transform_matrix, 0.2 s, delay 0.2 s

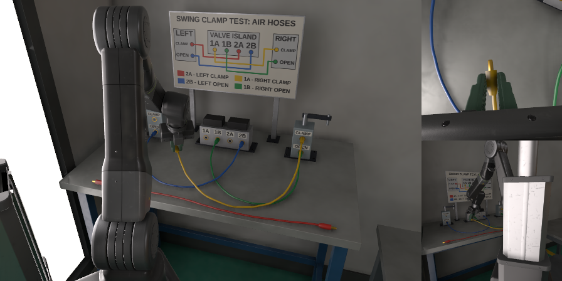R 372 427 942, 12 40 -91, 95 -30 0, 14. Base. Camera -45 -547 1562, 43 76 -49, 86 -50 -2
matrix: 0.274 0.954 0.122 0.372 0.865 -0.300 0.402 0.427 0.420 -0.004 -0.907 0.942; gripper: 0.014
base: 0.000 0.000 0.000

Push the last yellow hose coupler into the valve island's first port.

matrix: 0.525 0.816 0.244 0.442 0.741 -0.578 0.342 0.441 0.420 0.001 -0.908 0.921; gripper: 0.000
